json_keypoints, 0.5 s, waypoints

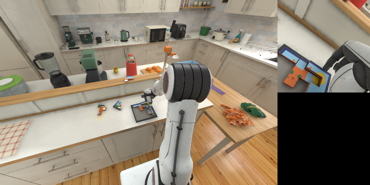R 616 -140 44, -5 0 -100, 100 -1 -5, 51, tips 22 17 176, 21 115 178, 9 64 89, -15 61 79, -31 59 72. Base. Head -17 41. Camera 22 131 742, 72 -22 -66, -30 -95 0
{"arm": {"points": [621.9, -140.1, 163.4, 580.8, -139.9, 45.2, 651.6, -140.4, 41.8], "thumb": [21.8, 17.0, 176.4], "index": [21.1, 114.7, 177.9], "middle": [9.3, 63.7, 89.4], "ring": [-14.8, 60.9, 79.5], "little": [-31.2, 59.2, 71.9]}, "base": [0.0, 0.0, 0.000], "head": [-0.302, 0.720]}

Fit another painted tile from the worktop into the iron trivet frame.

{"arm": {"points": [622.5, -139.4, 158.5, 588.2, -139.8, 40.2, 643.8, -140.2, 37.2], "thumb": [22.3, 31.0, 175.4], "index": [22.1, 101.7, 176.9], "middle": [9.3, 63.2, 89.7], "ring": [-14.7, 60.7, 79.5], "little": [-30.4, 58.9, 72.3]}, "base": [0.0, -0.1, 0.000], "head": [-0.303, 0.719]}
